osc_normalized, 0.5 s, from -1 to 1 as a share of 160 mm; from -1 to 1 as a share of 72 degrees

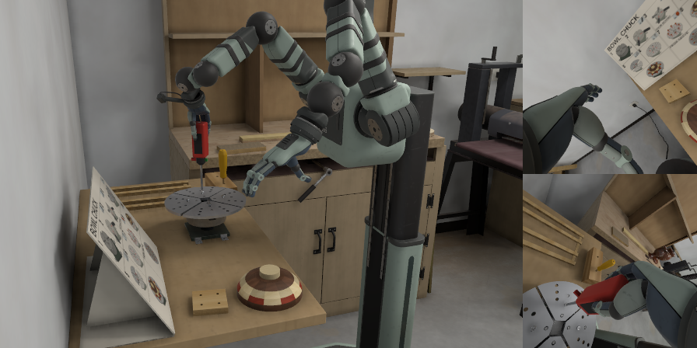R 466 -237 298, 0 5 -100, -49 -87 -4, 36, tips 12 15 105, 17 64 105, 3 64 105, -11 64 102. L 417 352 318, -1 1 -100, -98 -18 1, 81, tips 13 31 88, 18 -110 90, 4 -111 90, -11 -111 88. Base. Camera 734 1201 654, -30 -90 -32, -95 31 1

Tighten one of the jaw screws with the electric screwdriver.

[-0.004, 0.003, -0.037, 0.000, 0.000, 0.000, 0.46, 0.000, 0.000, 0.000, 0.000, 0.000, 0.000, 0.000, 0.000, 0.000, 0.000, 0.000, 0.000, -0.002, 0.002, 0.000, 0.000, 0.000, 0.000, -1.00, 0.000, 0.000, 0.000, 0.000, 0.000, 0.000, 0.000, 0.000, 0.000, 0.000, 0.000, 0.000, 0.000, 0.000, 0.000]
